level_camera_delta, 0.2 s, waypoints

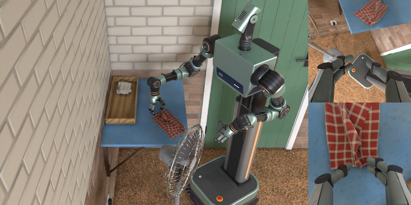R 15 1466 1718, 11 99 -10, -81 3 -59, 34, tips 0 -26 145, 12 25 147, -12 25 146. L 373 1380 1392, -42 83 38, 40 -20 89, 30, tips 0 24 146, 12 -23 147, -12 -23 147. Base. Camera 2322, 0 63 78, 100 1 0

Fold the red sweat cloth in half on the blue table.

R500480500500500500501t500499500i500500500m500499500 L501500500501501499501t500500500i500500500m500500500 B500500500
